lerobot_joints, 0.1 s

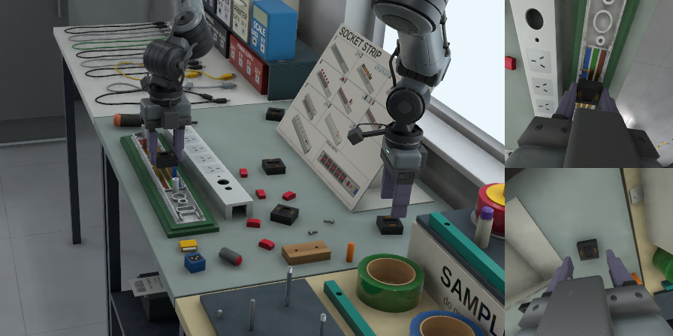R joints 66 22 -111 70 -54 -11 153, 471 -158 62, 0 0 -100, -24 -97 0, 64. L joints 39 38 -114 118 -47 -60 64, 101 144 62, 0 -1 -100, -100 0 0, 43. Torso joints 637. Base. Camera -280 -1317 786, 33 83 -44, 94 -34 5
{"right_j1.pos": 65.7, "right_j2.pos": 21.6, "right_j3.pos": -111.1, "right_j4.pos": 69.8, "right_j5.pos": -54.1, "right_j6.pos": -11.4, "right_j7.pos": 152.7, "right_grip.pos": 68, "left_j1.pos": 38.5, "left_j2.pos": 37.9, "left_j3.pos": -114.4, "left_j4.pos": 117.8, "left_j5.pos": -47.4, "left_j6.pos": -60.0, "left_j7.pos": 64.0, "left_grip.pos": 46, "t1.pos": 637.4, "forward.pos": 0.0, "left.pos": 0.0, "turn_left.pos": 0.0}

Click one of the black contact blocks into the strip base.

{"right_j1.pos": 65.7, "right_j2.pos": 21.6, "right_j3.pos": -111.1, "right_j4.pos": 69.8, "right_j5.pos": -54.1, "right_j6.pos": -11.4, "right_j7.pos": 152.7, "right_grip.pos": 68, "left_j1.pos": 38.5, "left_j2.pos": 37.7, "left_j3.pos": -115.1, "left_j4.pos": 116.9, "left_j5.pos": -45.5, "left_j6.pos": -59.6, "left_j7.pos": 62.5, "left_grip.pos": 35, "t1.pos": 637.4, "forward.pos": 0.0, "left.pos": 0.0, "turn_left.pos": 0.0}
